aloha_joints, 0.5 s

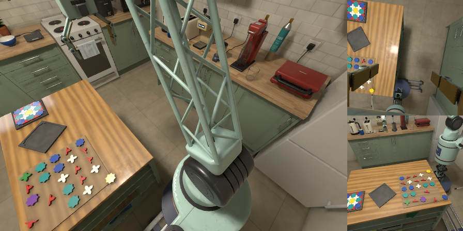R joints 1 28 94 0 59 -1, 796 -19 442, 0 0 -100, 0 -100 0, 176. Torso joints 262. Base. Camera 33 160 821, 43 -40 -81, -68 -73 0
[0.025, 0.482, 1.633, 0.000, 1.027, -0.025, 1.00, 0.262, 0.000, 0.000, 0.000]

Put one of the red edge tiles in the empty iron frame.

[-0.041, 0.461, 1.725, 0.001, 0.956, 0.081, 0.77, 0.262, 0.000, 0.000, 0.000]
